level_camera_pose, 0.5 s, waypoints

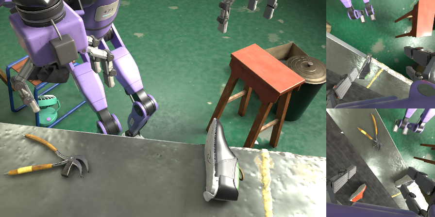R -177 391 384, 0 100 0, 79 0 61, 128. L 201 400 647, 0 100 0, 79 0 61, 128. Camera 730, 0 75 66, 100 0 0
R456598346500600500579500561128 L550600412500600500579500561128

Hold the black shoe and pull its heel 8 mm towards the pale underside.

R460601345507599510587489549128 L550602408496600500568503574128
